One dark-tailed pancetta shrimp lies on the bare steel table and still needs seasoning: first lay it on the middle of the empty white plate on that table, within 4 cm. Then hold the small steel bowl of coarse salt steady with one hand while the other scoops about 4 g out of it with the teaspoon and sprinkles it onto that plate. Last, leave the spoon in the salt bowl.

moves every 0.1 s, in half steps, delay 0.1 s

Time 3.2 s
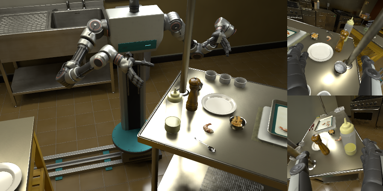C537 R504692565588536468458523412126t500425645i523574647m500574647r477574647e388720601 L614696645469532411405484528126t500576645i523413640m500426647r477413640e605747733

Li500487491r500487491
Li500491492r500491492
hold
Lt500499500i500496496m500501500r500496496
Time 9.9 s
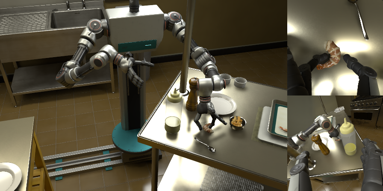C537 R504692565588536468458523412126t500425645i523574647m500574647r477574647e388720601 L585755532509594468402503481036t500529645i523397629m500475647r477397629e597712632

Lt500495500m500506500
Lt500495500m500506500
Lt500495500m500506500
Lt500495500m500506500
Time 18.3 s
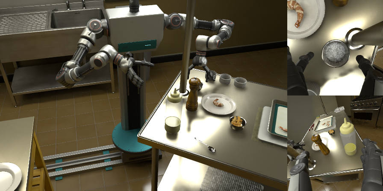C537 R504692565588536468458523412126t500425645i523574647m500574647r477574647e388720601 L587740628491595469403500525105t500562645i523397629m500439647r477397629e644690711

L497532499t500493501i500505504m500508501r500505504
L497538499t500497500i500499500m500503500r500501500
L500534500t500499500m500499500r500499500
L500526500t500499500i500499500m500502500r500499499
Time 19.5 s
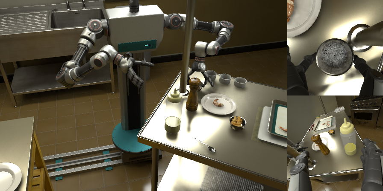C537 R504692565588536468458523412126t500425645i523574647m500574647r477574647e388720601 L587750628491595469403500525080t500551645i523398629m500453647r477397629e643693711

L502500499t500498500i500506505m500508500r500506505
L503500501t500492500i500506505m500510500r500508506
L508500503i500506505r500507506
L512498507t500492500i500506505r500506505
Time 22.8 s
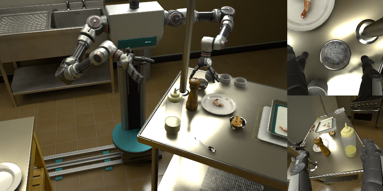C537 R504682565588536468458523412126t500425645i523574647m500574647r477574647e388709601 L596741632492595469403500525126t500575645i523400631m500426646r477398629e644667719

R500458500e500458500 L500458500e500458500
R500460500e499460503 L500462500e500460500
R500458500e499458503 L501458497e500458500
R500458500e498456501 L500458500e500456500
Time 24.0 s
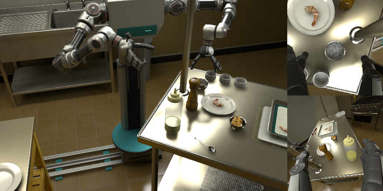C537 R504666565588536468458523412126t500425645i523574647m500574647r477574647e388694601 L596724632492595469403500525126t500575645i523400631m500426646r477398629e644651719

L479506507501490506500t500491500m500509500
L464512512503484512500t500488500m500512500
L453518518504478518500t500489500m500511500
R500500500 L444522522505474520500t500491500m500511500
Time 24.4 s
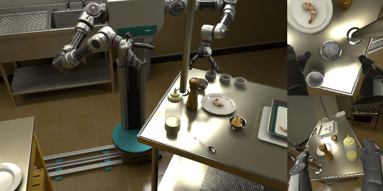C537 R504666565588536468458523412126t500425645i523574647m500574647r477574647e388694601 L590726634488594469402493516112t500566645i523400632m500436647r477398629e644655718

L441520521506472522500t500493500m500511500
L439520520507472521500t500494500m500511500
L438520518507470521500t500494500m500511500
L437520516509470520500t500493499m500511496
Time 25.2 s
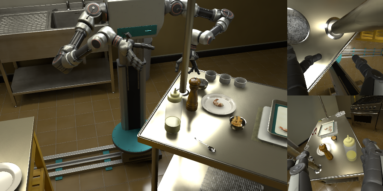C537 R504666565588536468458523412126t500425645i523574647m500574647r477574647e388694601 L564735642472592472411464472069t500551645i523401632m500464637r477398629e639681716

L434518511511470519500t500490493m500511496
L436518510513470518500t500491490m500510499
L435518508513472518500t500489486m500506499
L435518506512472516500t500489489m500506499
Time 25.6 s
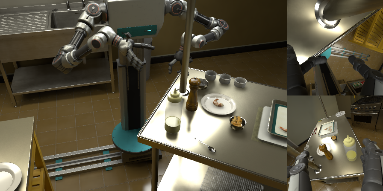C537 R504666565587536468458523412126t500425645i523574647m500574647r477574647e388694601 L549739644466590473426456449044t500539638i523401632m500477631r477398629e631698713

L432516505514472516500t500491493
L431516504516470515500t500493498m500503500
L432516501516470515500t500494500
L431514499516472515500t500493501
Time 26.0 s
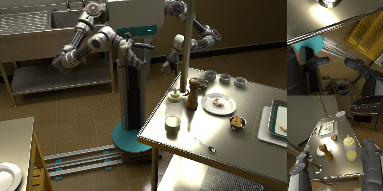C537 R504666565587536468458523412126t500425645i523574647m500574647r477574647e388694601 L534743645461588474445455430030t500528628i523401632m500481630r477398629e618715710

L430514497515472513500
L429514494517470512500t500495500
L427512490517470512500t500501500m500501500
L427510486516470510500t500499499i500499499m500504498r500503502
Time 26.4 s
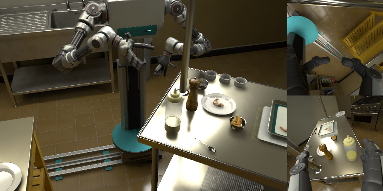C537 R504666565587536468458523412126t500425645i523574647m500574647r477574647e388694601 L519746644458587476466460415024t500522629i523401632m500481630r477398629e601729706

L428510483518470509500t500499500i500497497m500501500r500499500
L432508481517472508500t500498499m500502499r500499500
L439508482514476507500t500496499i500499499m500504499r500502502e414532487
L454504486509482505500t500498500i500497498m500498501r500499500
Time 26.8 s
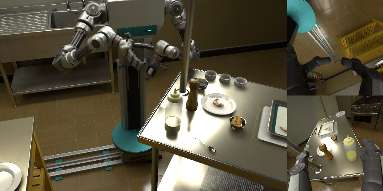C537 R504666565587536468458523412126t500425645i523574647m500574647r477574647e388694601 L503748640457587477488470405021t500522629i523401633m500483630r477397629e581738702

L472502491505488502500m500498501
L487502495503494501500
L497500499i500497497
hold
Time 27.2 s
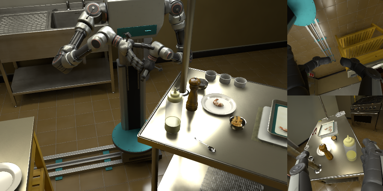C537 R504665565588536468458523412126t500425645i523574647m500574647r477574647e388694601 L498749638457587477496473404020t500520629i523399631m500482630r477399631e576739701

hold
hold
B500498494
B500495484
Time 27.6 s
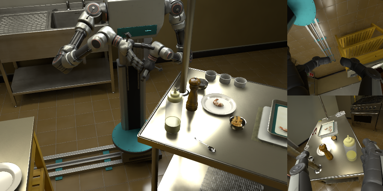C537 R503666565587536467458523412126t500425645i523574647m500574647r477574647e387694602 L497749638457587477496473404020t500520629i523397629m500482630r477398630e576739701

B500492473
B500489462
B501485452
B502482444
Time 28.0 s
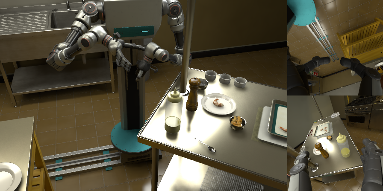C537 R483665563583536458448523418126t500425645i523574647m500574647r477574647e372694612 L486749636454587482485473405020t500520629i523397629m500482630r477398630e570739690

B502480437
B503478430
B505476425
B507476423
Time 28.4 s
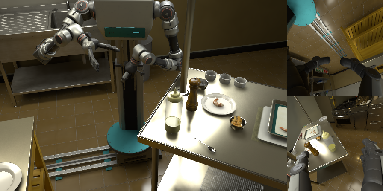C537 R444665563573536442432523430126t500425645i523574647m500574647r477574647e345694634 L462749634452587492466473410020t500520629i523397629m500482630r477398630e555739669

B508476422
B509476422
B511478423
B511480427
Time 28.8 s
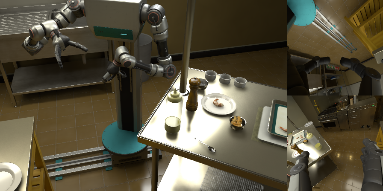C537 R401666571557536426418523448126t500425645i523574647m500574647r477574647e322694662 L434749635451587504446473420020t500520629i523397629m500482630r477398630e534739647

B511482433
B511485440
B510487447
B508490456
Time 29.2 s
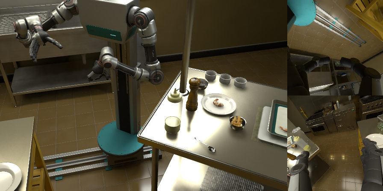C537 R369666582542536417410523464126t500425645i523574647m500574647r477574647e309694687 L414749639453587513432473432020t500520629i523397629m500482630r477398630e515739633

B507493466
B505495477
B502497489
hold
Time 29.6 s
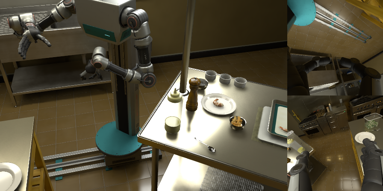C537 R357666588536536414407523471126t500425645i523574647m500574647r477574647e305694696 L407749642454587516427473437020t500520629i523397629m500482630r477398630e507739628

hold
hold
hold
hold
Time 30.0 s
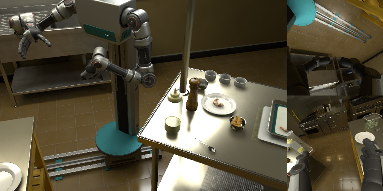C537 R358665588536536414407523471126t500425645i523574647m500574647r477574647e305694697 L408748642454587516427473437020t500520629i523397629m500482630r477398630e507739627

hold
hold
hold
L500496485503498496500e490494474
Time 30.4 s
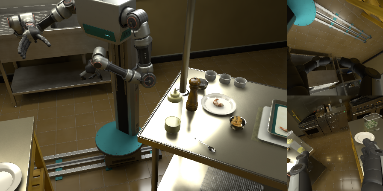C537 R358665588536536414407523471126t500425645i523574647m500574647r477574647e305694697 L407749642454587516427473437020t500520629i523397629m500482630r477398630e507739627

L500490467505494491500e479488441
L499482441509488482500e466476408
L499474419513484476500e458460383
L502468406514482474500e463442374
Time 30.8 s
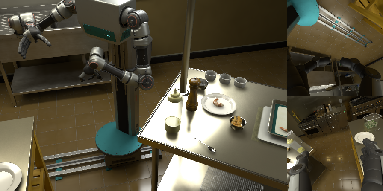C537 R358665588536536414407523471126t500425645i523574647m500574647r477574647e305694697 L408745630463591518430486430021t500520629i523397629m500482630r477398630e500734609

L507466402513480472500e472432378
L513464401513478472500e485424388
L519462403511476473500e496416396
L523460403512476474500e507410406
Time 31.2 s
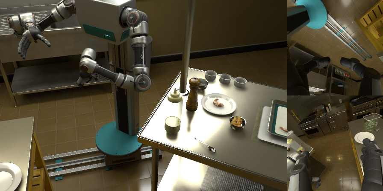C537 R358665588536536414407523471126t500425645i523574647m500574647r477574647e305694697 L411737609479595523442506419021t500520629i523397629m500482630r477398630e497718584

L528460403511474475500e517408417
L532460403509474476500e523404425
L537458405509472476500e528402436
L544456409507472477500e535402446
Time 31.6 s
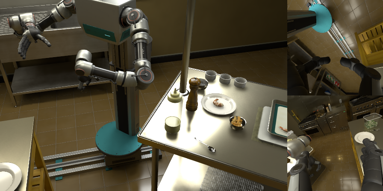C537 R358666588536536414407523471126t500425645i523574647m500574647r477574647e305694697 L418728588492596527462522410021t500520629i523397629m500482630r477398630e502697568

L549456411507472477500e537404456
L552458414506470480500e539410466
L555458415504468480500e539428480
L560458417502468481500e538434487
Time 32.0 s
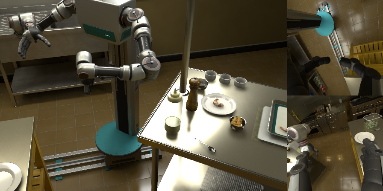C537 R358666588536536414407523471126t500425645i523574647m500574647r477574647e305694697 L430718569500595531488530406021t500520629i523397629m500482630r477398630e511678560

L564458419502470481500e540432490
L570460423502468481500e540440495
L571462425500468482500e539444499
L574464428499468483500e539452504
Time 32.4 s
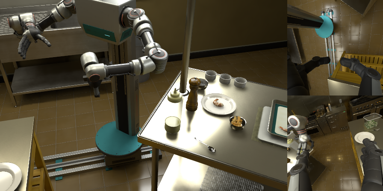C537 R358666588536536414407523471126t500425645i523574647m500574647r477574647e305694697 L445710552505594533515532406021t500520629i523397629m500482630r477398630e520665559

L577464429499466483500e538454506
L581466433499466483500e536452507
L582468435498466486500
L586470438498466486500
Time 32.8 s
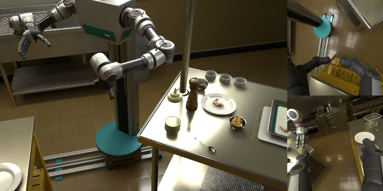C537 R358666588536536414407523471126t500425645i523574647m500574647r477574647e305694697 L462702537507594534542528414021t500520629i523397629m500482630r477398630e528656561

L587474441496466486500e532478512
L588478443496466486500e533470513
L590480447496464486500
L592484451494464487500
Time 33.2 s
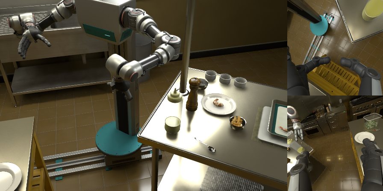C537 R358665588536536414407523471126t500425645i523574647m500574647r477574647e305694697 L479697526507594534563523426021t500520629i523397629m500482630r477398630e533652563

L591490453492466488500
L592494455493466490500
L591496458493464490500
L590502462493464490500
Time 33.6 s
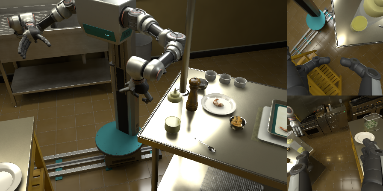C537 R358666588536536414407523471126t500425645i523574647m500574647r477574647e305694697 L502695515505595532584513448021t500520629i523397629m500482630r477398630e541649567

L592508466493464490500
L591514468491464491500
L588518470491464491500
L587524473491464491500
